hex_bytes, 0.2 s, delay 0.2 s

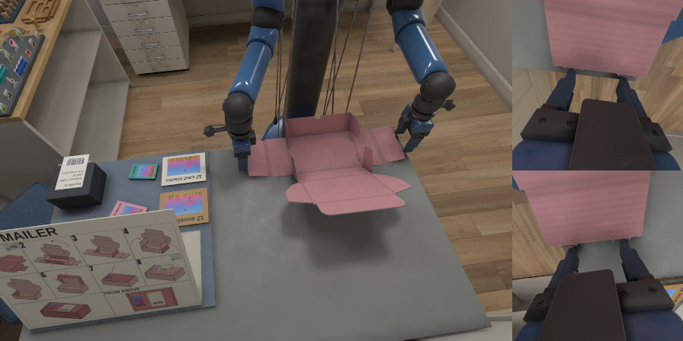R -67 738 479, -4 100 -4, 19 -3 -98, 68. L 478 739 543, 5 100 -3, -5 3 100, 67. Base. Camera 761, -2 86 50, 100 2 0

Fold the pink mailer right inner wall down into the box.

8037FA7EF7DF7F780C4708008028008258057F5480800800800
